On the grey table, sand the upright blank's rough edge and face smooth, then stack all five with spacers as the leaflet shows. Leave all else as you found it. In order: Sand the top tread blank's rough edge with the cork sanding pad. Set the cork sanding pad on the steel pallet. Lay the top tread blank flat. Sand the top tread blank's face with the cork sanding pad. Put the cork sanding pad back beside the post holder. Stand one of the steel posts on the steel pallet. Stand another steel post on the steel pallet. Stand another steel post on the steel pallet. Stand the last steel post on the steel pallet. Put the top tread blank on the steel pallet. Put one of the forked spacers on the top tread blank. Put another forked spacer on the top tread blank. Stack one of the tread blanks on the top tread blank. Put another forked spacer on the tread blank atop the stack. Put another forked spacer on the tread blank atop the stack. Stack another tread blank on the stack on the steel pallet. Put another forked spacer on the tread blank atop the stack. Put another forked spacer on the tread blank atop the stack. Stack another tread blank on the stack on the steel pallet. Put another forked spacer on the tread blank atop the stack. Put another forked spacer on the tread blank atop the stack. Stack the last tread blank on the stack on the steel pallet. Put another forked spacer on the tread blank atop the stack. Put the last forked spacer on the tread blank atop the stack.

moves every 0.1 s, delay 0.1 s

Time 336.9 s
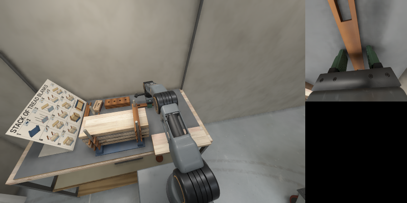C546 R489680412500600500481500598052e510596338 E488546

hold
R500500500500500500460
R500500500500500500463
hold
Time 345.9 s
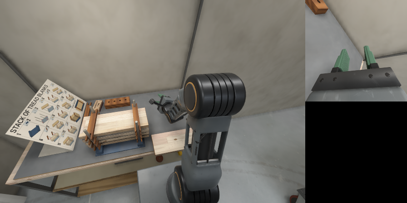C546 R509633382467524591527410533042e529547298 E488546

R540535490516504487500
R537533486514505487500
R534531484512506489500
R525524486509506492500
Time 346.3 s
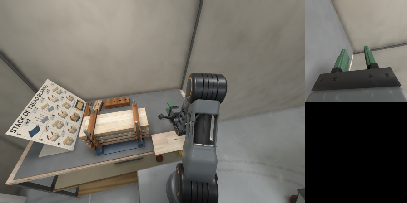C546 R526648379474507596509401510042e537561319 E488546

R515515491506504495500
R506506496
R502502499
hold
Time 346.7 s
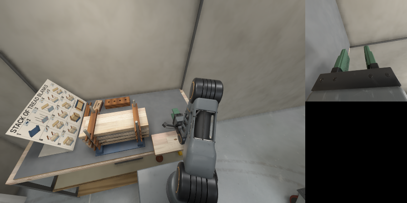C546 R534655374480500598500400500042e544571327 E488546

R500500500
B499500500
B493500500
B482500500
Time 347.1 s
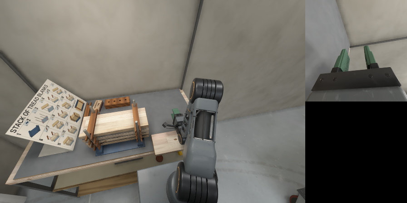C546 R534656374480500598501400500042e544571327 E488546

B468500500
B456500500
B447500500
B441500500
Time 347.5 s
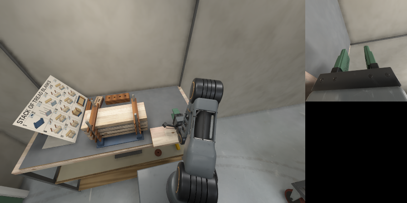C546 R534655374480500598501400500042e543571330 E488546

B437500500
B435500500
B438500500
B443500500
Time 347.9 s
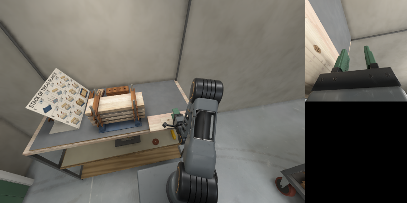C546 R534655374480500598501400500042e543571331 E488546

B452500500
B463500500
B476500500
B489500500
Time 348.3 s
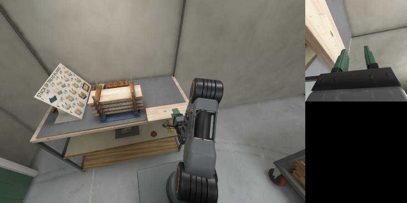C546 R534655375480500598501400500042e544571329 E488546

hold
hold
hold
hold
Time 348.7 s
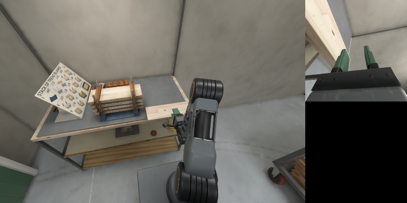C546 R534655374480500598501400500042e544571327 E488546

R500507498500500500512
R499515496
R499524494
R499532493
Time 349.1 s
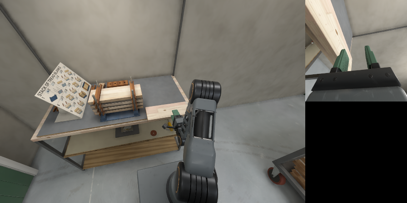C546 R534660373480500598501400500050e544574329 E488546

R500540494500500499500
R500542496
R499530501
R498514507
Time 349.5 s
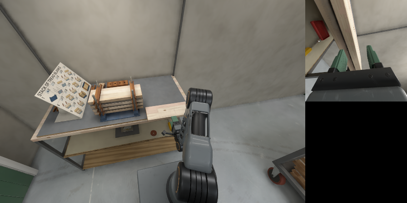C546 R533676371480500598500400500054e547591338 E488546

R498504507
R499501503500500500500
R500500500
hold
hold
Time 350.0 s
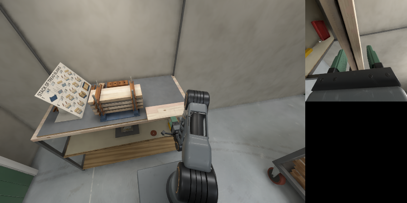C546 R533678373480500598500400500054e546595339 E488546

hold
R499500504
R498500509
R496500514
R495500515
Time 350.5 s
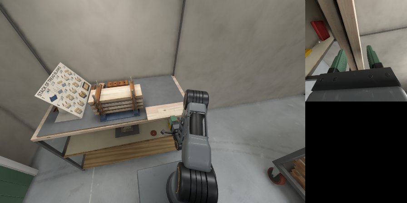C546 R532678376480500598500400500054e545595340 E488546

R496499514500501500500
R497499511
R498500506
R499500502
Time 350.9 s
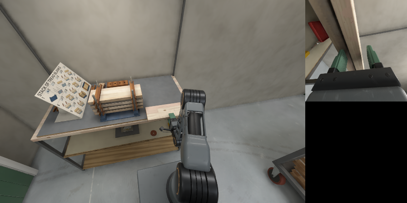C546 R531677381481500598500400500054e541594340 E488546

hold
R500500500500500500460
R500500500500500500460
R500500500500500500460
hold
R500500500500500500460
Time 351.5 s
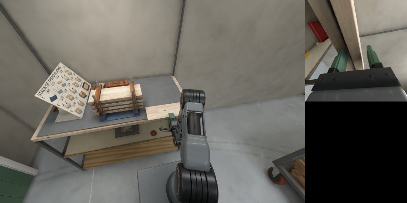C546 R530678382481500598500400500050e541594340 E488546

R500500500500500500460
hold
hold
hold
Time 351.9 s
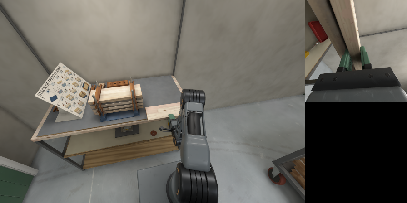C546 R530677382481500598500400500024e541594340 E488546

hold
R500495500
R501486500
R501470501
R501456502
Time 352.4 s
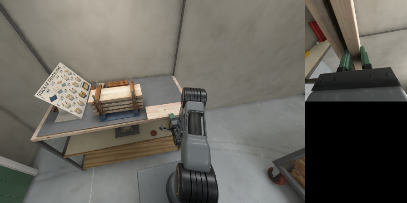C546 R531674381481502598500400502024e541591339 E488546

R501446505
R502443506
R501443507
R499444508
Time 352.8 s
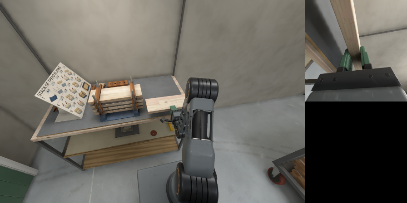C546 R531653383481502598500400502024e540570327 E488546

R494443509
R490444508
R483447507
R475450507
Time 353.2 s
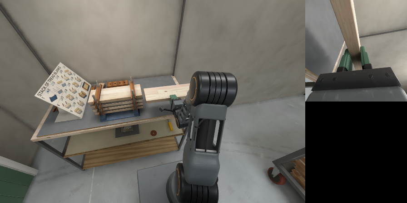C546 R528630387482502598500400502024e535552308 E488546

R466457506
R458464505
R452474503
R449482501502498500500
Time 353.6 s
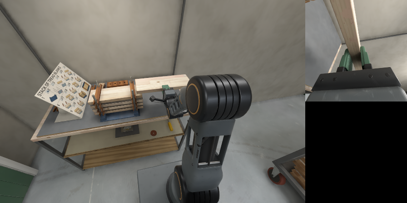C546 R513614389482502598500400502024e529544292 E488546

R446488500
R446492500
R445495499
R445498499
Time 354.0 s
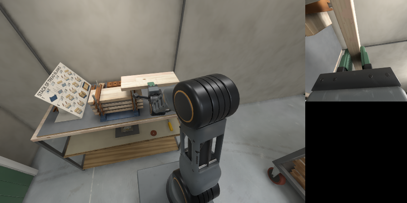C546 R490610389482502598500400502024e522544290 E488546

R445499499
R445500499
R445500499
R445500500
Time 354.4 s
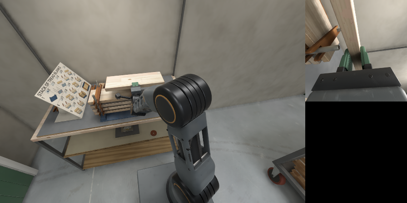C546 R467610389482502598500400502024e512547293 E488546

R446499501
R446499501
R449499501
R455500502
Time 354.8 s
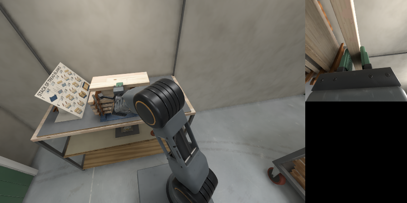C546 R444611390481502598500400502024e500553296 E488546

R471503502
R487505501
R498503500
hold
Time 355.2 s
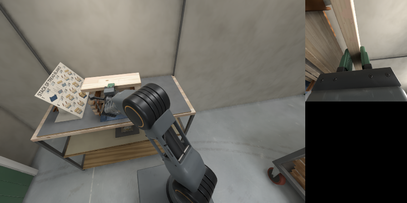C546 R433613390481502598500400502024e492558299 E488546

R501498500503500500500
R501498500
hold
hold
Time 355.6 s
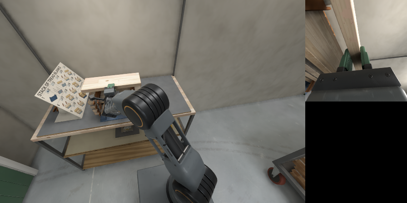C546 R433613390480501598500400501024e492559299 E488546

hold
hold
R501497500
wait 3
R501502498503500501500
R501507498
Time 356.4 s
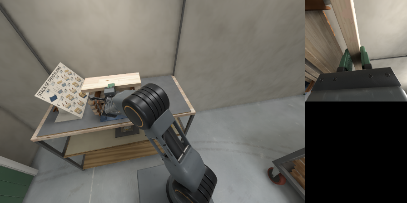C546 R433613390480501598500400501024e492559299 E488546

R501513499
R501515500
R501516499
R500515499
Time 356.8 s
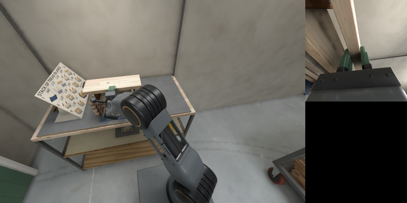C546 R433618390480499598500400499024e490561301 E488546

R500515499501500500500
R500514500
R501513500500500500500
R501511500
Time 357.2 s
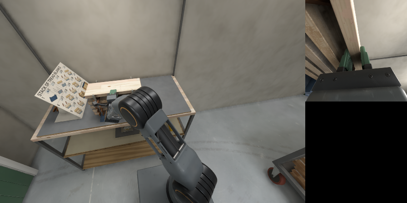C546 R433625390481500598500400500024e487565303 E488546

R501505500
R500500500502500500500
hold
hold
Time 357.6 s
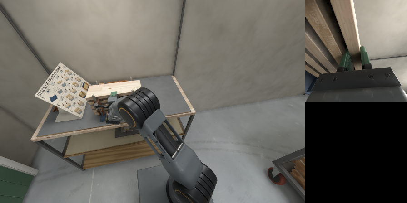C546 R433629390480501598500400501024e486566304 E488546

hold
R500499500500500500510
R500499500500500500504
hold
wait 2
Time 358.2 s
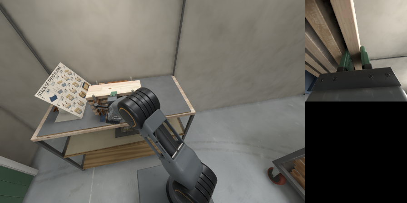C546 R433629390480502598500400501024e487566304 E488546

hold
hold
hold
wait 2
R502500491
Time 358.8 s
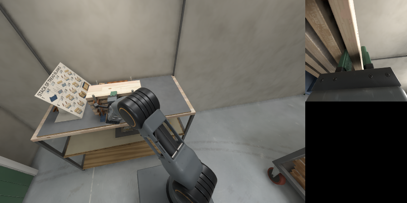C546 R433629390480501598500400501028e486566304 E488546

R504501482
R506501474
R506501471499499501500
R504503474495497504500
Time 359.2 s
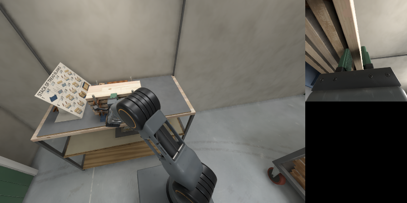C546 R434629384480501598500400501028e487564301 E488546

R502506481490494508500
R500510487484492513500
R498511489480491516500
R496512489478492517500
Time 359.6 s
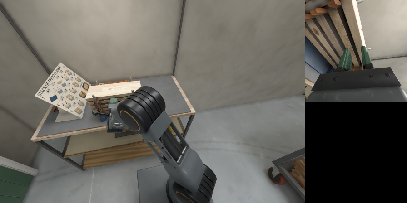C546 R435632375472511595511402515028e490559297 E488546

R496513487476493516500
R495514486475494515500
R495513485474496514500
R494514483473498513500
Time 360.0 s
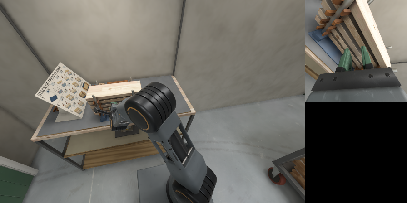C546 R433637369457533584530417548028e496554294 E488546

R494514482472499511500
R494515481472500509500
R495515480472502506500
R496514481474503503500
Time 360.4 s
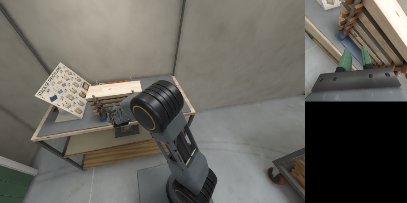C546 R431643362448556565540449576028e499552293 E488546

R497513483477504501500
R497513484478505499500
R497515482476507496500
R497516481475509493500
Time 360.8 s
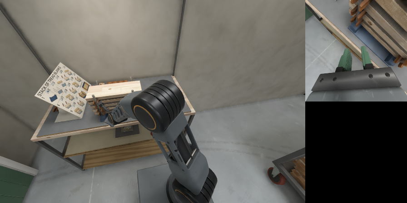C546 R430649354450574545546479586028e499552293 E488546

R498517482476512490500
R498516484478514486500
R498516487481515483500
R497515489484515481500
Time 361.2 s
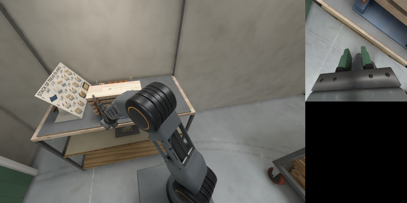C546 R429656347468592523559501581028e495555295 E488546

R497514490488515480500
R497512492491513481500
R499509494495510486500
R500505496498506491500
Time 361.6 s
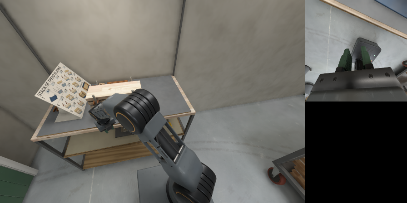C546 R427662343498600508575496566028e485564299 E488546

hold
hold
R500500500500500500500
R500500500
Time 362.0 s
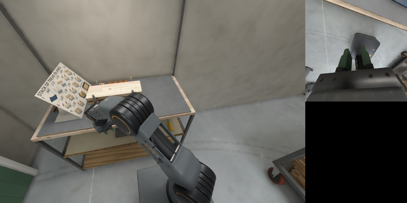C546 R427663342507600506578491562028e482567299 E488546

R500499500
R500494500e500494500
R500486500e500486500
R500479500e500480500
R500474500e501477499
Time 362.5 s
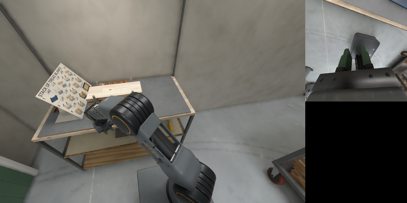C546 R427663342507600506578491562028e482567299 E488546

R500475500e501477499
R500477500e500478500
R500478500e500478500
R500479500e500479500
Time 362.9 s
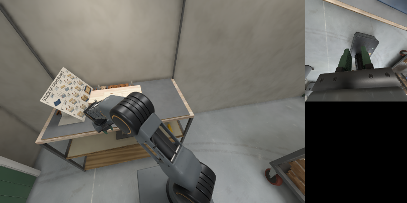C546 R427662341507600506578491562028e482566299 E488546

R500480500e500479500
R500484500e499481501
R500491500e498487502
hold
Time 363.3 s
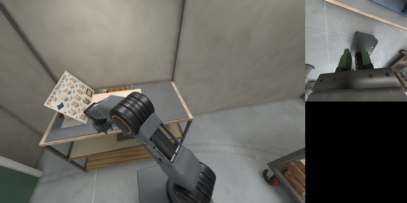C546 R427662342507600506578491562028e482567299 E488546

hold
hold
hold
hold
